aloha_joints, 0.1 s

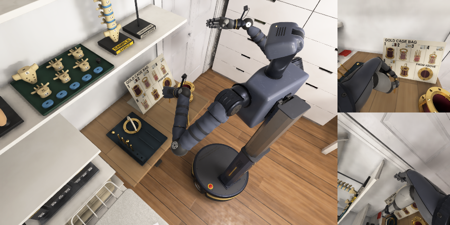R joints 47 43 -25 102 -89 43 -111, 601 -123 1373, 1 100 -4, 100 -1 -9, 96, tips 15 -12 123, 21 106 124, 4 106 125, -13 107 122, -28 104 102. L joints -4 51 -10 135 12 -74 100, 480 293 1085, 45 -37 -81, -67 -74 -4, 0, tips 15 -33 124, 16 -53 126, 7 -44 67, -10 -41 60, -21 -40 54. Torso joints 860. Base. Camera -243 752 2058, 48 -30 -82, -53 -85 0
[-0.064, 0.896, -0.180, 2.350, 0.212, -1.294, 1.744, 0.00, 0.015, -0.033, 0.124, 0.016, -0.053, 0.126, 0.007, -0.044, 0.067, -0.010, -0.041, 0.060, -0.021, -0.040, 0.054, 0.828, 0.748, -0.437, 1.783, -1.548, 0.757, -1.940, 1.00, 0.015, -0.012, 0.123, 0.021, 0.106, 0.124, 0.004, 0.106, 0.125, -0.013, 0.107, 0.122, -0.028, 0.104, 0.102, 0.860, 0.000, 0.000, 0.000]

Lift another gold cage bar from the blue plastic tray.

[0.137, 0.794, -0.340, 2.295, 0.221, -1.334, 1.655, 0.00, 0.015, -0.040, 0.123, 0.017, -0.047, 0.124, 0.007, -0.044, 0.067, -0.010, -0.041, 0.060, -0.021, -0.040, 0.054, 0.829, 0.748, -0.436, 1.782, -1.546, 0.758, -1.942, 1.00, 0.015, -0.012, 0.123, 0.021, 0.106, 0.124, 0.004, 0.106, 0.125, -0.013, 0.107, 0.122, -0.028, 0.104, 0.102, 0.860, 0.000, 0.000, 0.000]
